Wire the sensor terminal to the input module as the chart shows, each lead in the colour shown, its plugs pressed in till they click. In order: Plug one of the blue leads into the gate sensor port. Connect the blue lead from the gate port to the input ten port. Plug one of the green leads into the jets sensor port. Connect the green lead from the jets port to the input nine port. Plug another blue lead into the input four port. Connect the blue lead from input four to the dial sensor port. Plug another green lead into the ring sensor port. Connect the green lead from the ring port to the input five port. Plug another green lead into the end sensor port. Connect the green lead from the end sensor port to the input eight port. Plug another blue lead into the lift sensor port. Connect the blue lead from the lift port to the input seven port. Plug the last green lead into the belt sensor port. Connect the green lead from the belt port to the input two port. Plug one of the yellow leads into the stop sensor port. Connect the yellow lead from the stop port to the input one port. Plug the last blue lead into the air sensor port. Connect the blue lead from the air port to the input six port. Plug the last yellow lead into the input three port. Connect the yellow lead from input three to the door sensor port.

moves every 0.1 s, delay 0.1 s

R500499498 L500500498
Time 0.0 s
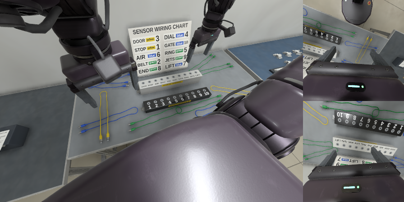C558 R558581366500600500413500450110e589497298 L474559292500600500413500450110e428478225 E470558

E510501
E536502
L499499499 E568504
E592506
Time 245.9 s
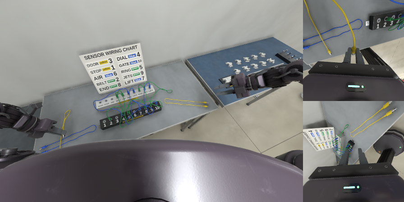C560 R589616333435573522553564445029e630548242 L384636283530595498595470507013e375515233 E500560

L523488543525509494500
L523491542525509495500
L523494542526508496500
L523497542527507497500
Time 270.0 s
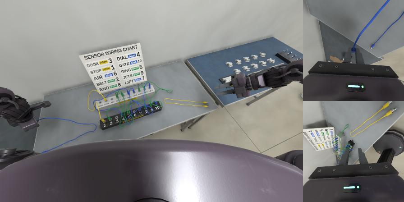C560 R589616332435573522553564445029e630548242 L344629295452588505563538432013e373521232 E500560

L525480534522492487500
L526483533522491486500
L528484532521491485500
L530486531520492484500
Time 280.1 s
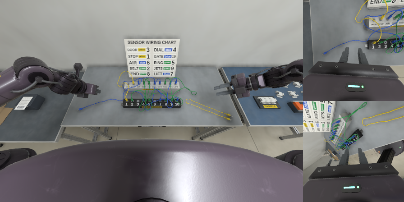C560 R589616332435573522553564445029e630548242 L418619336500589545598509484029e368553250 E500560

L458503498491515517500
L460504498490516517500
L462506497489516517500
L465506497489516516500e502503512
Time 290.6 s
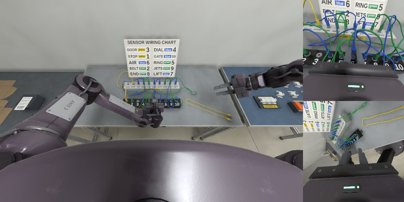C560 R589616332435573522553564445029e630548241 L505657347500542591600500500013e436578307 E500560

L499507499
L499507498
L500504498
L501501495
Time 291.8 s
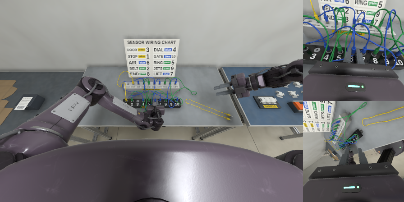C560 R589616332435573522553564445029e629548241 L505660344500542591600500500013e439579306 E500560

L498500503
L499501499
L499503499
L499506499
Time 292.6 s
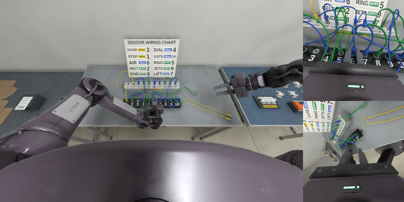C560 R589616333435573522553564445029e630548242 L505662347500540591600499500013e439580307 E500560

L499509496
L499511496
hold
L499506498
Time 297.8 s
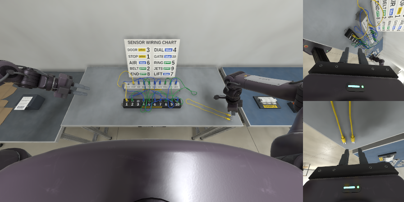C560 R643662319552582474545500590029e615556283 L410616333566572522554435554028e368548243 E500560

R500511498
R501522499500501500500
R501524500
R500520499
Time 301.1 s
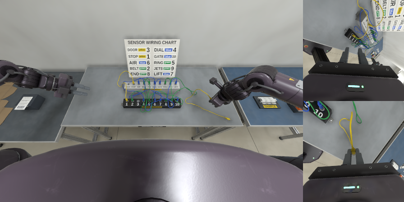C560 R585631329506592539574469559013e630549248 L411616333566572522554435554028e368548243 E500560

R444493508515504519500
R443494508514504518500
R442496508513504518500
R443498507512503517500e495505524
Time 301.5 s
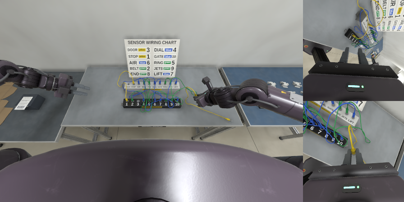C560 R560628333487580559585479548013e630550251 L411616334566572522554435554028e368548243 E500560

R443499507511502516500e493506533
R444500508509501515500
R444503508508501513500
R443506507506501511500
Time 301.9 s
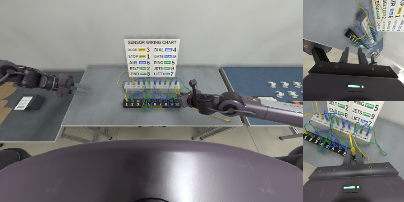C560 R538627336473567569590491543013e627553262 L411616333566572522554435554028e368548243 E500560

R444508507505501508500
R444509507503500505500e460522551
R444511507502500503500
R445514507
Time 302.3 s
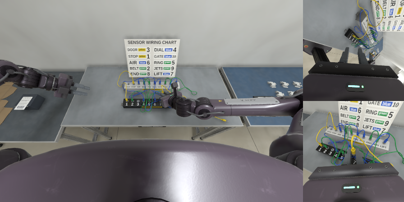C560 R510631340466558574591499542013e608565289 L411616333566572522554435554028e368548243 E500560

R446517506
R449521506
R453525505
R460530504
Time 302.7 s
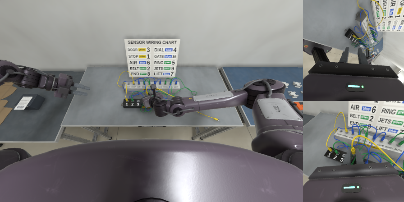C560 R489638344467557575591499541013e592573298 L411616333566572522554435554028e369548243 E500560

R470533503
R482531501
R492526500
R499515499
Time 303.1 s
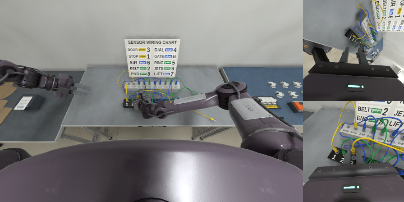C560 R475653346466557575591500541013e574582302 L411616333566572522554435554028e369548243 E500560

hold
hold
hold
hold
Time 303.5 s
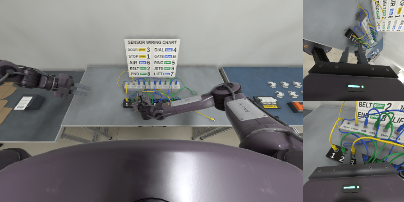C560 R474656346466557575591500541013e573583302 L411616333566572522554435554028e369548243 E500560

hold
R502500499
hold
hold
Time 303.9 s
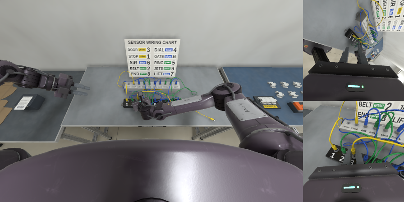C560 R475656346466557575591500541013e573583302 L411616333566572522554435554028e369548243 E500560

hold
hold
hold
hold
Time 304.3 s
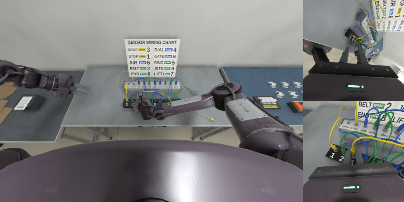C560 R475656346466557575591500541013e573583302 L411616333566572522554435554028e369548243 E500560

hold
hold
R502504500
R502508500
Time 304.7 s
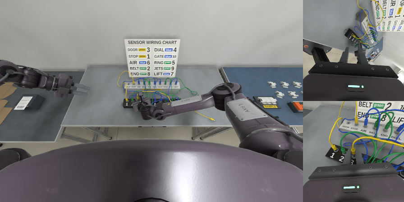C560 R475656346466557575591500541013e573583302 L411616333566572522554435554028e369548243 E500560

R501508499
R501505498
R501505499
R501507499
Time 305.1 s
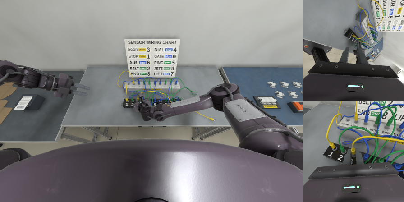C560 R475660346466557575591500541013e572583302 L411616333566572522554435554028e369548243 E500560

R502509499
R502510498
R503511498499499499500
R503513497
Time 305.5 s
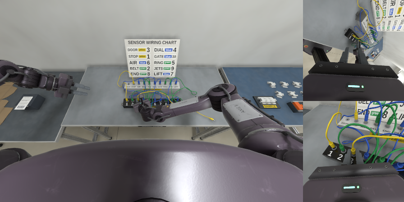C560 R475662346465556575591500542013e570584302 L411616334566572522554435554028e369548244 E500560

R503510497
hold
R503506498
R502501499
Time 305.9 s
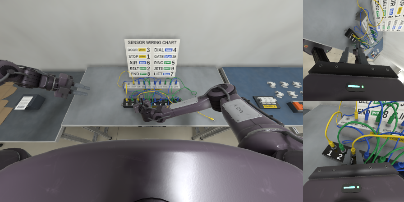C560 R475662347465555576591500542013e570584303 L411616334566572522554435554028e368548244 E500560

R502500499
hold
R502500499
hold
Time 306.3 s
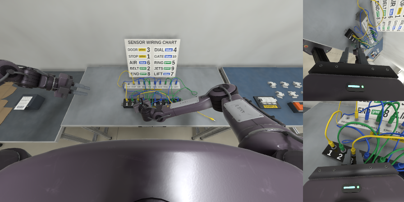C560 R475662346465557575591500542013e571584301 L411616333566572522554435554028e369548243 E500560

hold
hold
hold
R502500499500500500516
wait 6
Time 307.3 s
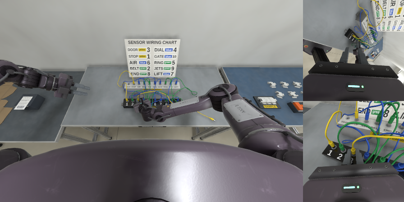C560 R475662346465557575591500542013e571584302 L411616333566572522554435554028e369548243 E500560

hold
hold
hold
R502495495
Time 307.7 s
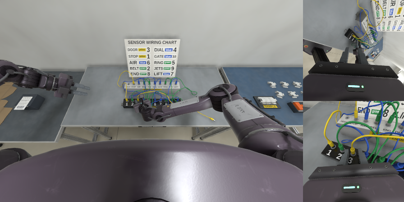C560 R475662346465557575591500542029e571584301 L411616333566572522554435554028e369548243 E500560

R507484485
R512472481
R514461486
R518455495
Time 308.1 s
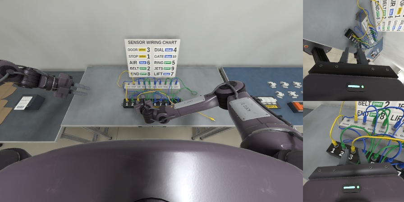C560 R479653340465557574591500542029e576581302 L411616333566572522554435554028e369548243 E500560

R525454501
R533457505
R541461507
R546467507
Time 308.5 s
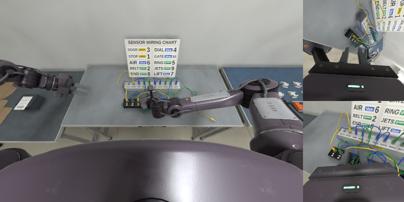C560 R491634341465557574591500542029e592573298 L411616333566572522554435554028e369548243 E500560

R549472506
R551477505499500499500
R552482503497500497500
R553486502496500494500
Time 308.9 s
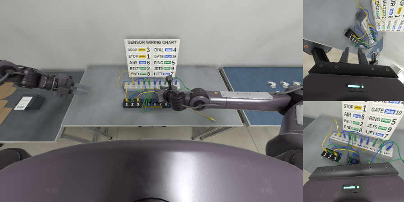C560 R512622344466558574591499542029e612564284 L411616333566572522554435554028e368548243 E500560

R555490500494500490500
R556494497491499487500
R556497495488498485500
R556500492486498483500
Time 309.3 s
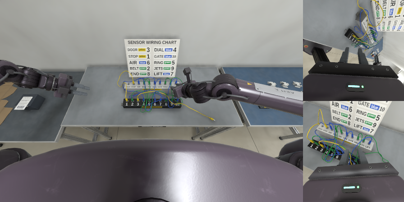C560 R536618343475571566589490544029e623555270 L411616333566572522554435554028e368548243 E500560

R556503490484498481500
R554506488483497480500e498489506
R551509487482496481500e496489510
R549511485481495482500
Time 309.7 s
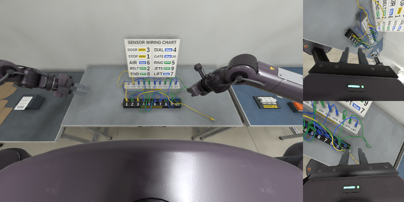C560 R560620339495588546582477552029e625549266 L411616333566572522554435554028e368548243 E500560

R547513483480495482500e492492517
R544516481480495483500e489486521
R542519481479494484500e487482523
R542521480479494485500e485481524
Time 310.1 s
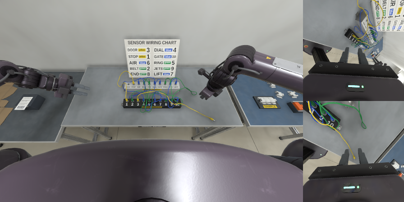C560 R580627331516597518571476566029e623545271 L411617333566572522554435554028e368548243 E500560

R541523478479494485500e482482526
R540526476478495486500e479487529
R538530476479496488500e477497530
R534535476480496490500
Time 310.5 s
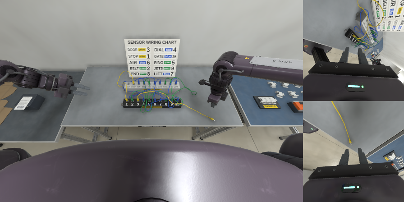C560 R600640320538591485560488579029e614538284 L411616333566572522554435554028e368548243 E500560

R529541478483496492500
R523542482487497494500
R514539488492498496500
R507530493
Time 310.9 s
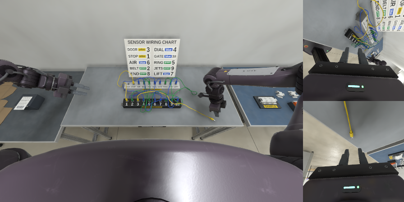C560 R610658312548582468556500583029e606548293 L411616333565572522554435554028e368548242 E500560

R502514496500500500500
R500503498
hold
hold
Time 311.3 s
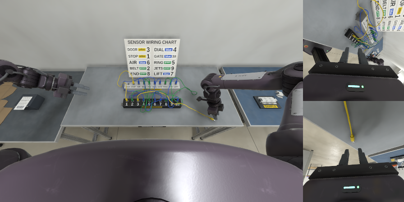C560 R610662312548582468556500583029e605550294 L411616333566572522554435554028e368548242 E500560

hold
R500512500500500500496
R500524500
R500525499
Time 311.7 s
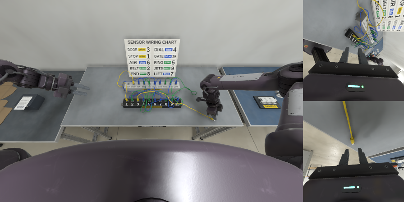C560 R610667312548582468556500583029e603554296 L411616333566572522554435554028e368548243 E500560

R500519499
R501513499
R501509498
R500505499
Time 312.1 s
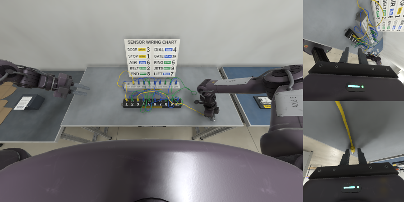C560 R610673312548582468556500583025e601558296 L411616333566572522554435554028e368548242 E500560

R501503499
R501501499
hold
R501500499500500500476
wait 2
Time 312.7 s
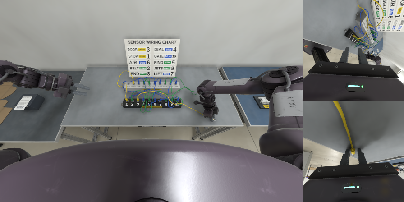C560 R610674312548582468556500583025e600559297 L411616333566572522554435554028e368548243 E500560

hold
hold
hold
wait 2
R500484500
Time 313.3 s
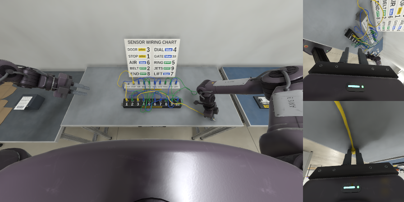C560 R610674312548582468556500583013e600559297 L411616333566572522554435554028e368548243 E500560

R499466501501500501500
R497454504504501502500
R494449506507502503500e520465483 Le500501503
R487447511513503506500
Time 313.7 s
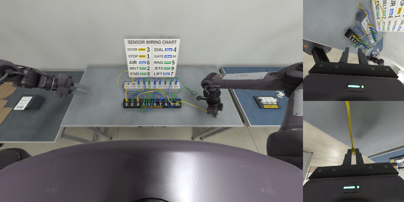C560 R608659314546584472556497582013e606550293 L411616333566572522554435554028e368548242 E500560

R481450516518504508500
R477457519521505510500
R473464520522505512500
R470470521522505514500
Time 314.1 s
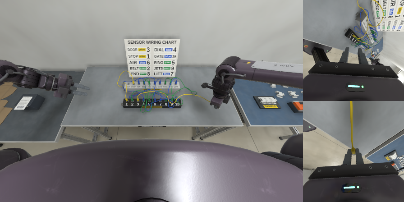C560 R598636323530595499564481574013e620537275 L411616333566572522554435554028e368548243 E500560

R467475521522506515500
R463479522522506516500
R461481522521505516500
R457484523520505517500e505504488
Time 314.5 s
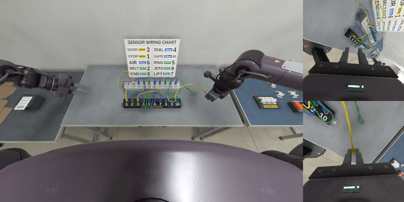C560 R584628332512596525574474562013e625539265 L411616333566572522554435554028e368548243 E500560

R453487524519505518500e503503493
R451489524518505518500e500504501
R449491523517504518500e497503509
R448494522515503517500
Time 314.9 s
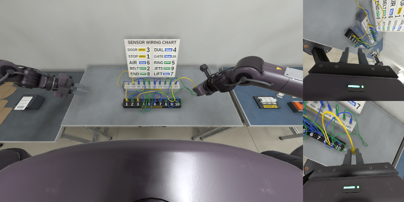C560 R563622343491585551585480549013e626541262 L411616333566572522554435554028e368548243 E500560

R448495522513502516500
R447498521512501514500
R447500520510501513500
R446501520509501511500
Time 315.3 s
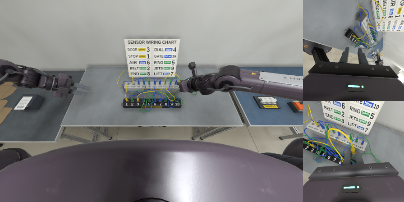C560 R539620353475570567589491544013e622542272 L411616333566572522554435554028e368548243 E500560

R446503519507501509500e469509544
R446505518506500508500e465509543
R446506518504500506500e460512540
R446507517503500503500e455513538
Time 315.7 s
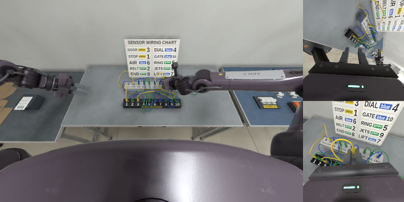C560 R512622363467559574591499542013e605547294 L411616333566572522554435554028e368548243 E500560

R446508516e452513535
R446510516e450515530
R447513515e448518524
R447514515e448519519
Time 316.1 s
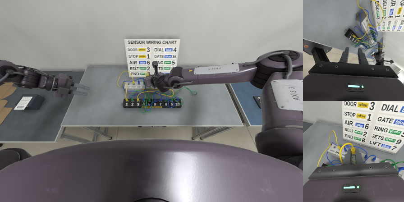C560 R489627371466557575591499542013e584554307 L411616333566572522554435554028e369548242 E500560

R448516514e444518514
R449519513
R450523512500499501500
R456527510
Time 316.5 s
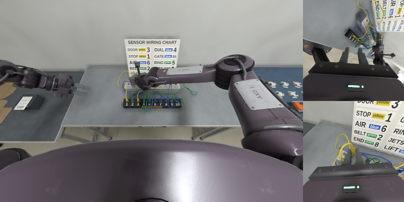C560 R468634377466558574591500542013e566560311 L411616333566572522554435554028e369548242 E500560

R465529507
R478528503
R489524501
R497515499
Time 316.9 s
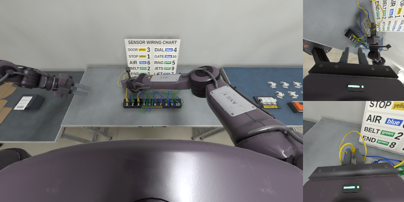C560 R455647381465557574591500542013e546570308 L411616333566572522554435554028e369548242 E500560

hold
hold
R501499499
R500500499500500499500
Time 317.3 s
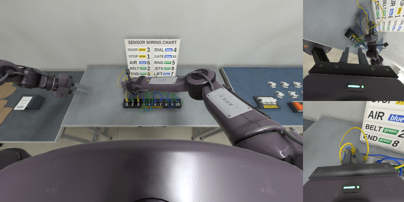C560 R454649381465557574591500542013e545571308 L411616333566572522554435554028e369548242 E500560

R501504499498500499500
R502508498497500499500
R502508499498500499500
R501506499
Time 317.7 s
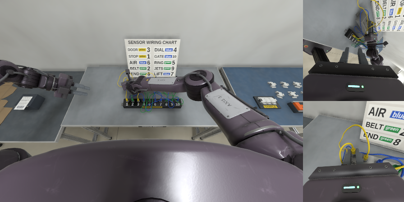C560 R454651381466560573591500542013e544572307 L411616333566572522554435554028e369548242 E500560

R501506499
R502507498
R502508498
R502511497
